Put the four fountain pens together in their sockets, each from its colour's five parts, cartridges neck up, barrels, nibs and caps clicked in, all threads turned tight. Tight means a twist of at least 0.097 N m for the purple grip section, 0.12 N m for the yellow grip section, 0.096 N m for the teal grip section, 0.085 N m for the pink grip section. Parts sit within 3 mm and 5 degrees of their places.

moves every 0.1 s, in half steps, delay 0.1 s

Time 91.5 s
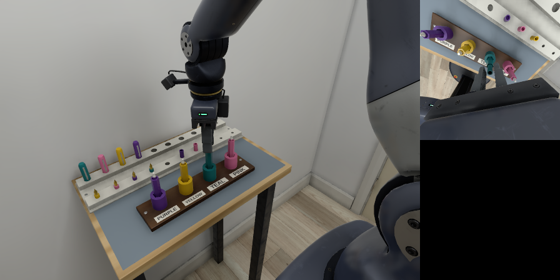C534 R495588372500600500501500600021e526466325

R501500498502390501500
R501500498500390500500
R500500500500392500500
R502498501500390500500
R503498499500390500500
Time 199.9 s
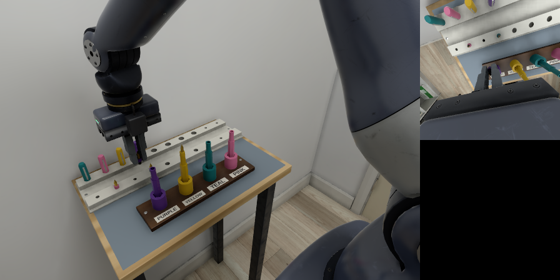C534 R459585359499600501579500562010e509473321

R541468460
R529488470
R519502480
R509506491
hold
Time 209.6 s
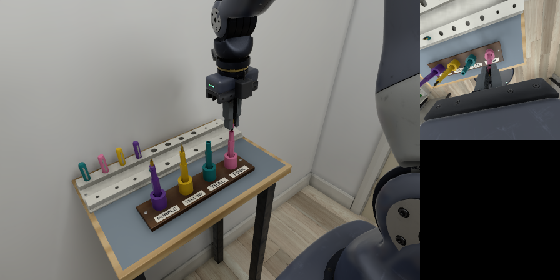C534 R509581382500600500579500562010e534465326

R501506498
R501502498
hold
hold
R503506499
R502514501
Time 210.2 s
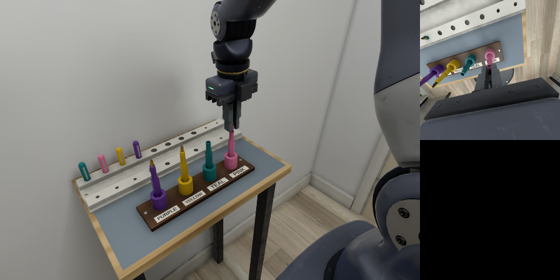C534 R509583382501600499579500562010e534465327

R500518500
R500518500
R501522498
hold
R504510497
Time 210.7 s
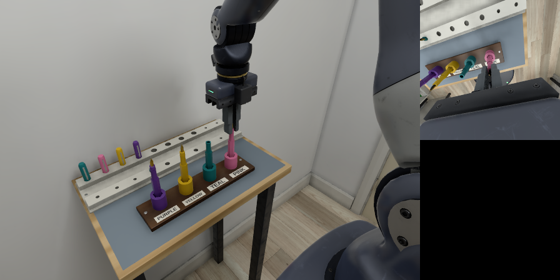C534 R508584383500600500579500562010e533466329

R502502496
R501498498
R501496498
R503494499
hold
hold
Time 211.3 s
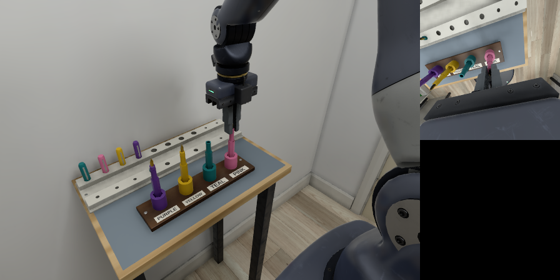C534 R509584382501600499579500562010e533466328

R500496500500500500514
R500498500
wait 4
R503500499
hold
hold
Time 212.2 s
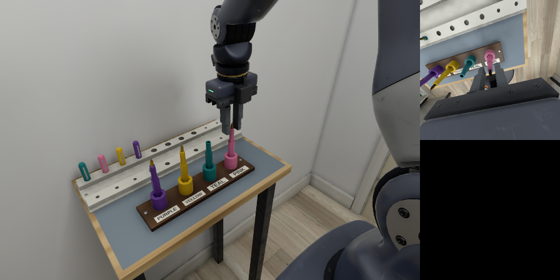C534 R509584382501600499579500562024e533466328

hold
R501480498502500501500
R498458499
R494434499502500501500
R481426497
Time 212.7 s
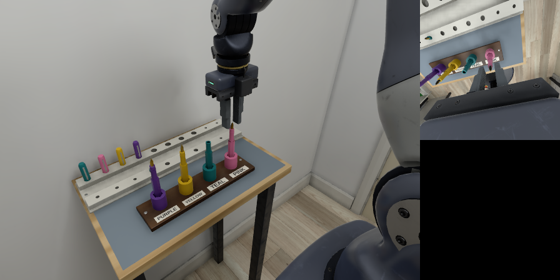C534 R508578382500600500579500562024e535464326

R450462492
R418510490
R406540490
R409552489
R413558490
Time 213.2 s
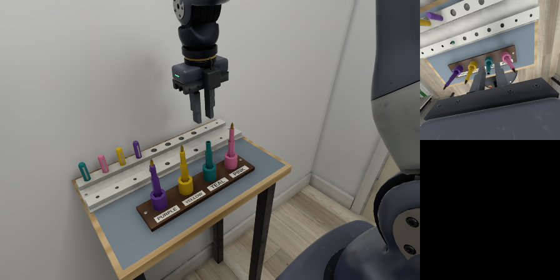C534 R490576380501600500579499562024e529465324

R415560490
R415562490
R420560490
R429556491
R441550492
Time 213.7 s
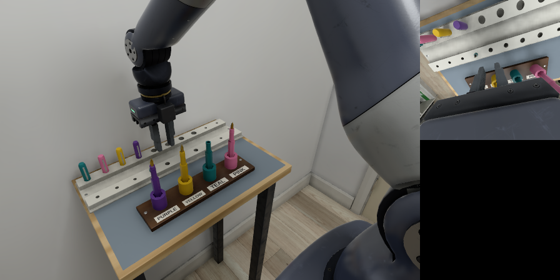C534 R466593378501600500579499562024e511477332

R458538494
R473526495
R489512499
R498502499
hold
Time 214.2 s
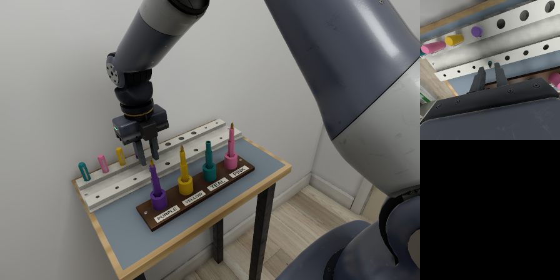C534 R457601377500600500579500562024e502485334

hold
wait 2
R503516499
R503534499
R503538499
R503528499
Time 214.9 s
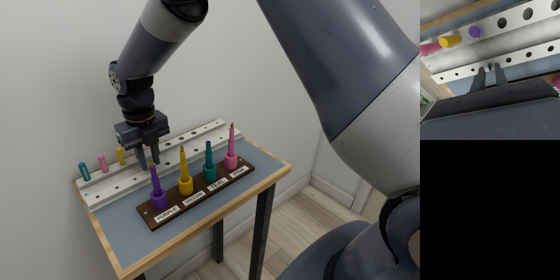C534 R458606377500600500579500562024e501487336

R503516499
hold
hold
R503498499502500501477
hold
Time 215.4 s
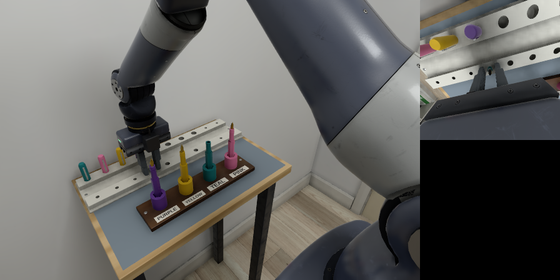C534 R458609377500600501579500562024e500489337

hold
hold
hold
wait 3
R502480501
R507458499
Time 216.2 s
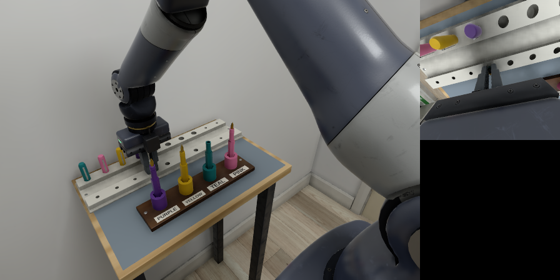C534 R458609377500600501579500562009e500489337

R529440497
R554432491
R573430488
R585434487
R588440486
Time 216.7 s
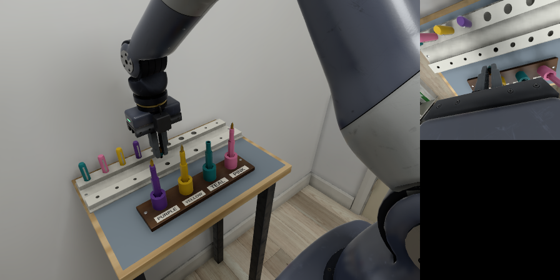C534 R468593375499600501579500562009e511476331

R590444487
R582454488
R573466490
R555486494498500499500
R536502496
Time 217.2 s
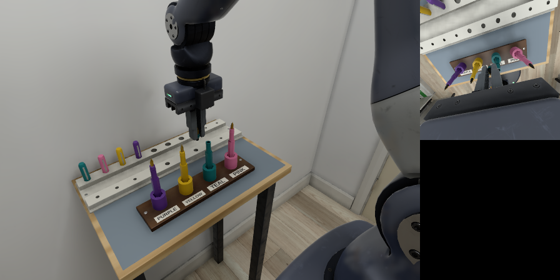C534 R490580372499600501579500562009e528464321

R515504497
R505500498
hold
hold
R500502500
R500506500
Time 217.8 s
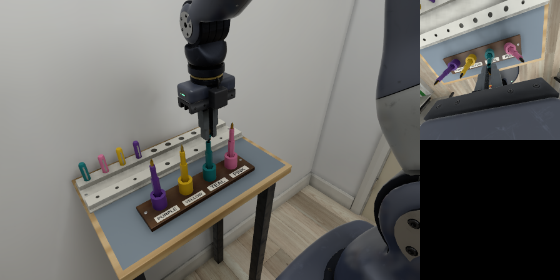C534 R495580371500600501579500562009e530464321

R500508500
R500508500
hold
hold
hold
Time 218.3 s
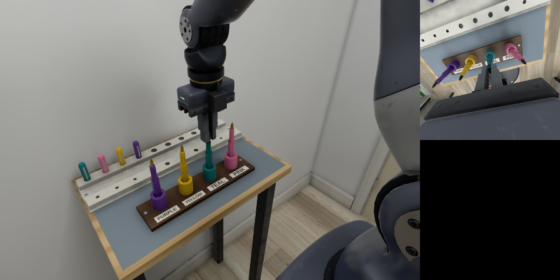C534 R495582372500600501579500562009e529464322

R503506499
R503514499
R503518499
R501518498
R501520498
hold
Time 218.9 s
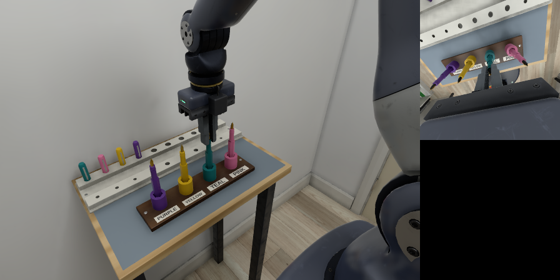C534 R495584372499600501579500562009e528465323

R503510499
R503502499
R503498499
R503494499
hold
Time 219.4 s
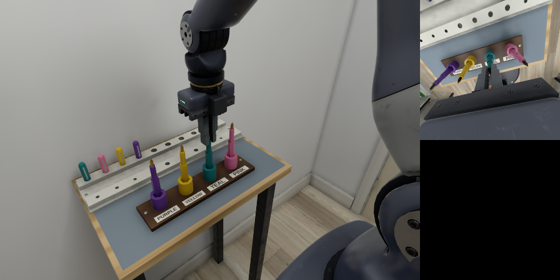C534 R495584372500600501579500562009e528465323

hold
R501496498500502500514
R501498498
hold
hold
hold
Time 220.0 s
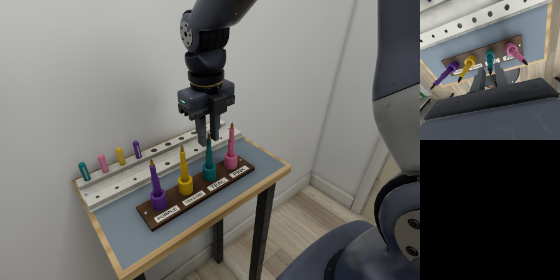C534 R495584371500600501579500561023e528465323

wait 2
R502482501
R500458500500500500505
R497434501
R486424506
R454456519
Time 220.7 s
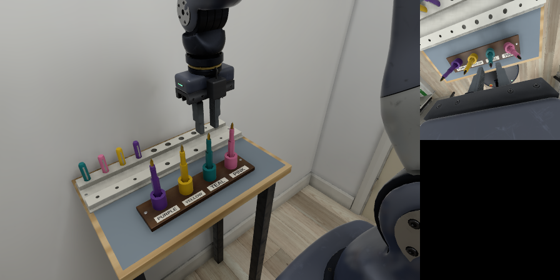C534 R494573372500600501579500561028e531462318

R423500533
R409530537
R409540537
R415546535
R417552534
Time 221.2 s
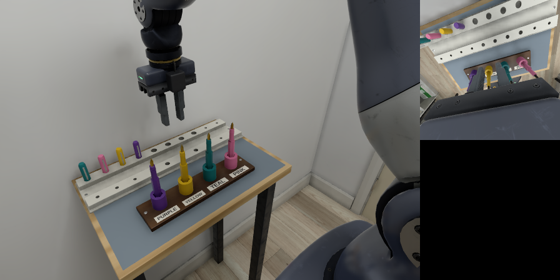C534 R473576381500600500579500561028e520469326

R417556534
R420554533
R429550529
R443544525
R460534518
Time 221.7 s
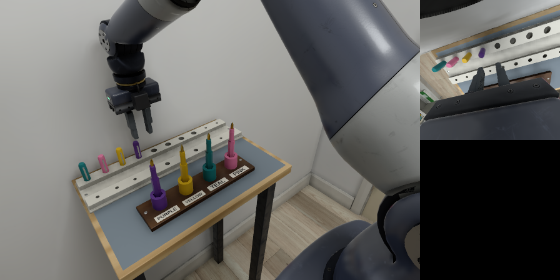C534 R451590390500600500579500561028e503486337

R475524510
R489510503
R499502502
hold
hold
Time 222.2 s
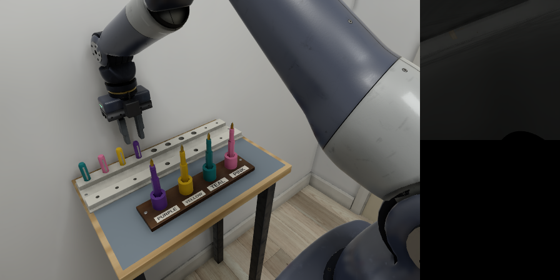C534 R446595392500600501579500561028e498494340

R503514499
R502530501
R504532502
R502524501
R503512499
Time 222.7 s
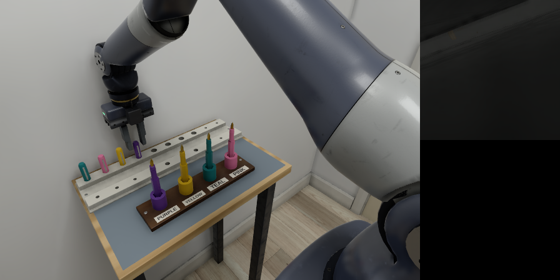C534 R446601392500600500579500561028e497496342

R503504499
R503500499
hold
R501500498500498500472
hold
hold
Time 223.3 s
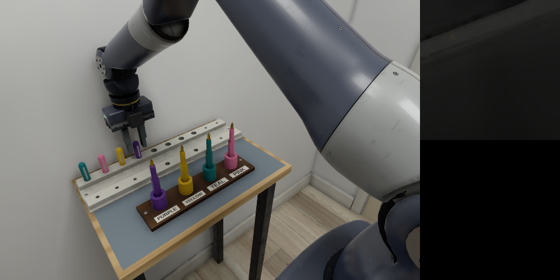C534 R446602392500600501579500562025e497497342

hold
hold
hold
R503478499
R505456498
R513436480
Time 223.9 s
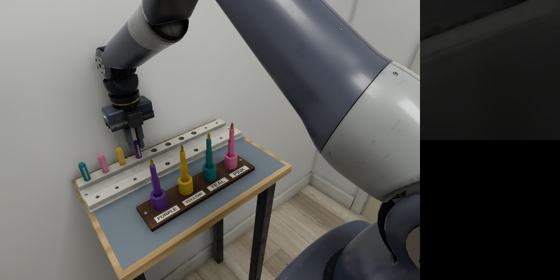C534 R446601392500600500579500562015e497496342

R524426458
R530424441
R536430429
R539436423
R541438420
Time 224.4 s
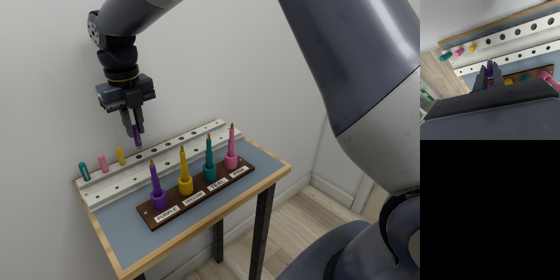C534 R452582380499600501579500562015e506480330

R542442418
R543448416
R541458424
R535468435
R525486450
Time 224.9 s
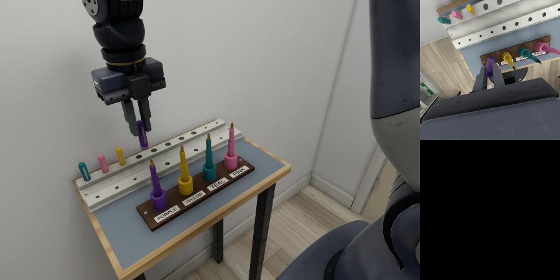C534 R463568358499600501579500562015e520464313

R516500468
R507504486
hold
hold
hold
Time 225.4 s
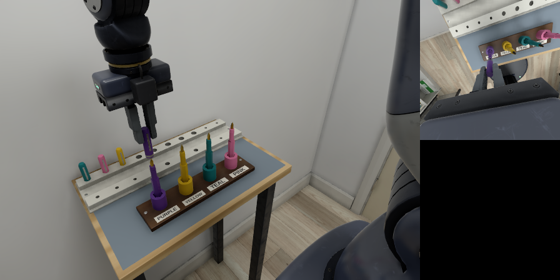C534 R467566350500600500579500562015e524461309

R503508499
R503516499
R503522499
R503524499
R502520501
R502514501
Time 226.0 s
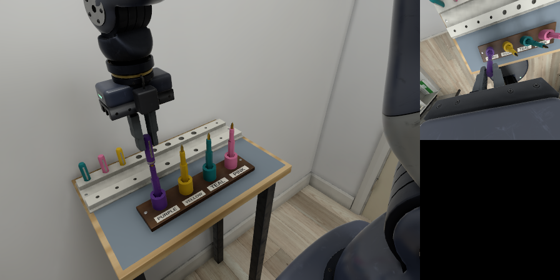C534 R467571350500600500579500562015e522462310

hold
hold
hold
R509504505490502511500
R513506509483502520500
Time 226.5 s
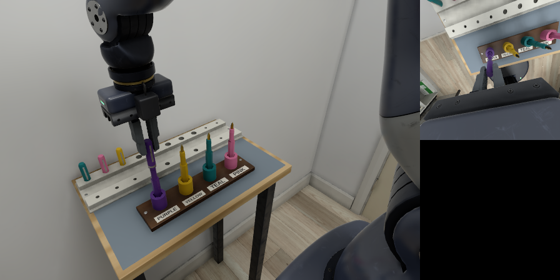C534 R467573350500600501579500562015e521463311

R512508508489500517500
R505508503
R502506501
hold
hold
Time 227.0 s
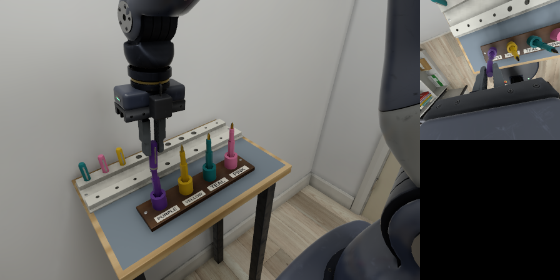C534 R468575351489599492578513561015e524463313

hold
R499502497507500490500
R494506495513500484500
R494514495512500486500
R496518495507500490500
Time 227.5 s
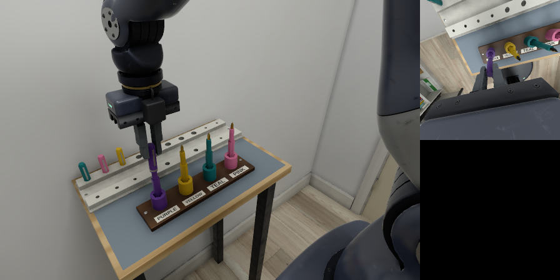C534 R467576351497600498579504561015e521463312

R499520497
R501520498
R503522499
R502520501
R502520501
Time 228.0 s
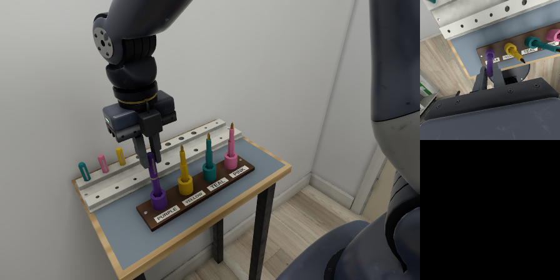C534 R467581350500600500579500561015e517465313

hold
R502512501
R502502501
R503498499
R503496499
hold
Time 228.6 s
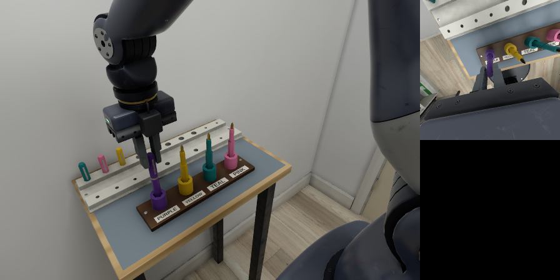C534 R467581350500600500579500561015e517465314

R500496500
hold
hold
R502498501500500500513
hold
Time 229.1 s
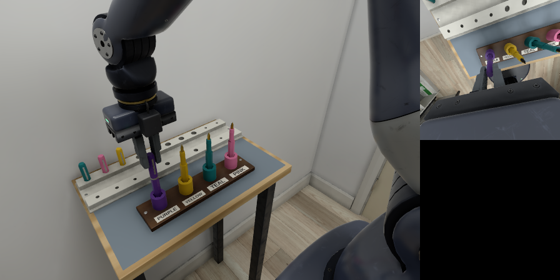C534 R467581350500600500579500561015e517465314

hold
R503500499
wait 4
R501480498
R500458500
R494436504
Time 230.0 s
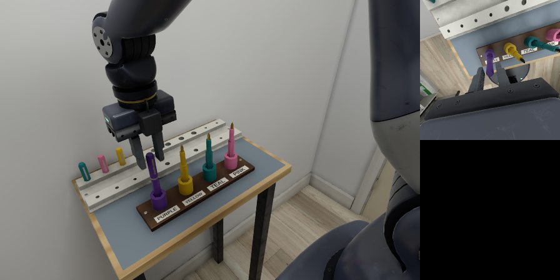C534 R467579350500600500579500561028e518465313

R482432509
R452462520
R423508533
R413536539
R416546538
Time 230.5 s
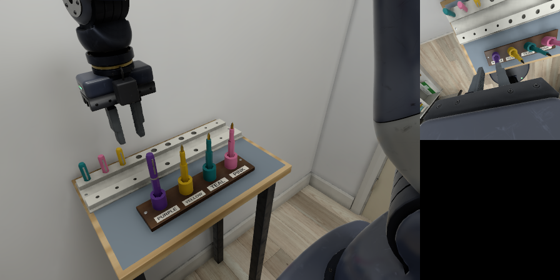C534 R456569355500600500579500561028e515466314

R420550533
R418554532
R420558533
R425558533
R434552529
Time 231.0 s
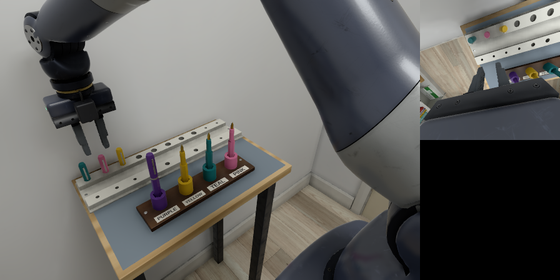C534 R433583364501600500579499561028e495484324

R443546525
R460534518
R478524511
R491510504
R499502502
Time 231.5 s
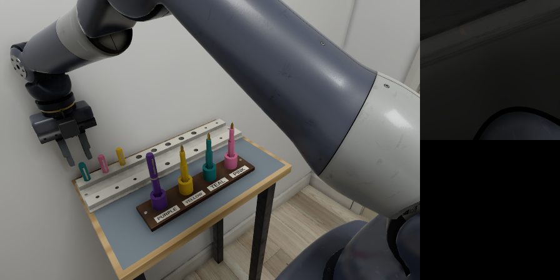C534 R419595370501600500579500561028e484501330

hold
hold
R502514501
R504528502502500501500
R504530500
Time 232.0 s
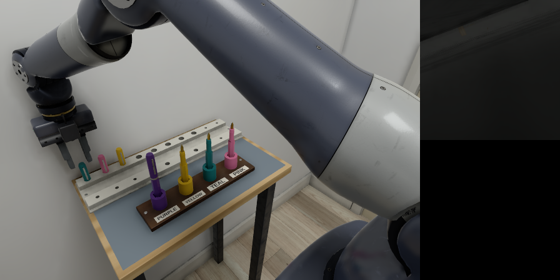C534 R418598371500600500579500561028e484502330

R503522499
R503514499
hold
hold
R502498501499500502472
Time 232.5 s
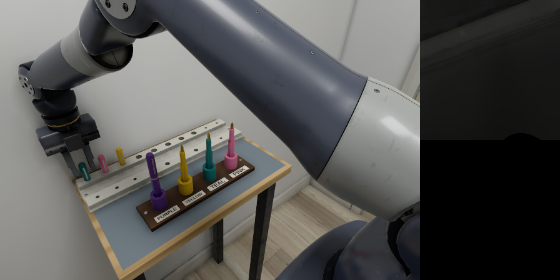C534 R419602371500600501579499561028e483505331

hold
hold
hold
R503498499
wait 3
R503478499
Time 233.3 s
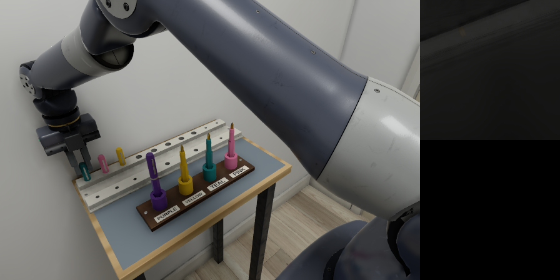C534 R419602371499600500579500561015e483505331

R509458500
R536446500
R569446501
R589448501
R597452500
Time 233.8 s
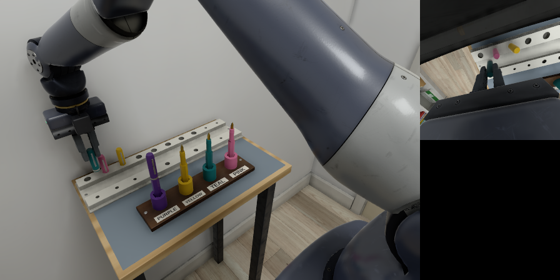C534 R429591371499600501579500561015e489494329

R600452502
R600452502
R601454500
R601456500
R600456502
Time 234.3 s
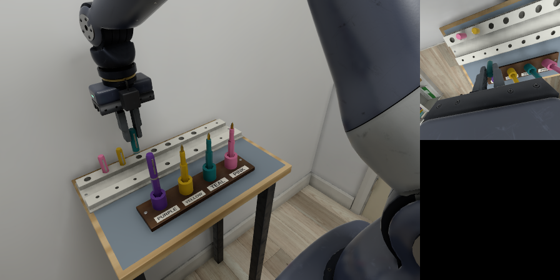C534 R456579371499600501579501561015e508475325

R600458502
R603460501
R603462501
R592468500
R580476501
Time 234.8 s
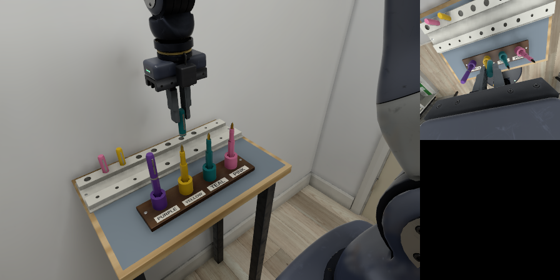C534 R483568371499600501579501561015e527463318

R560490501
R538502501
R518504500
hold
hold
